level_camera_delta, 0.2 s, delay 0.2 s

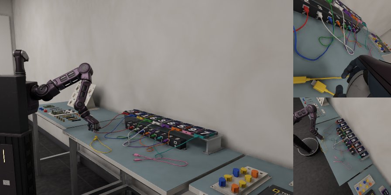R -346 504 1578, 0 100 0, 97 0 -26, 8, tips 14 24 91, 15 54 92, 5 36 62, -8 34 55, -18 33 50. Base. Camera 569, 0 17 99, 100 -1 0

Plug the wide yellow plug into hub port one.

R500527498500492500499t500500500i500500500m500500500r500500500l500500499
